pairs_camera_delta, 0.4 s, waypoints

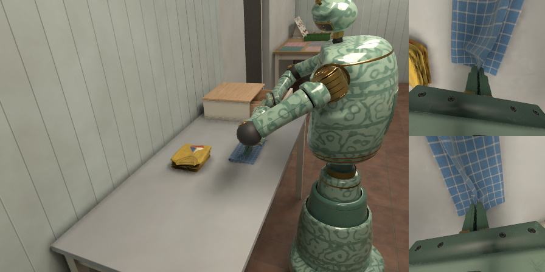R 296 -16 1645, -23 80 55, -87 -42 25, 3. L 205 75 1468, -25 81 53, 86 44 -26, 2. Base. Camera 1558, -9 -90 -43

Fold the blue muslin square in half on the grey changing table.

R: position x=+7 y=+8 z=+0 rotation rx=+0.2 ry=-0.5 rz=+1.0 grip=+2 | L: position x=+8 y=+9 z=+0 rotation rx=+0.6 ry=-0.5 rz=+0.8 grip=+2 | base forward=+0 left=+0 turn_left=+0.0
